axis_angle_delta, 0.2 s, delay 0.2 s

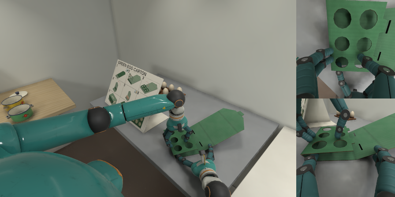R 529 -177 22, 84 44 -31, 50 -86 13, 126, tips 0 -74 146, 12 74 147, -12 74 146. L 546 -97 45, 5 -6 -100, 55 -83 8, 55, tips 0 36 145, 12 -36 146, -12 -36 146. Base. Camera -14 -229 644, 76 36 -54, 40 -92 -6

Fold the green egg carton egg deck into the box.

right position: 0.0 0.0 0.0; rotation: -0.92 -0.38 -0.06 0.2; thumb: 0.0 -0.1 0.0; index: 0.0 0.0 0.0; middle: 0.0 0.0 0.0
left position: 0.4 -0.4 -0.5; rotation: -0.74 -0.48 0.46 1.0; gripper: 5.6; thumb: 0.0 0.1 0.1; index: 0.0 0.1 0.0; middle: 0.0 0.0 0.0
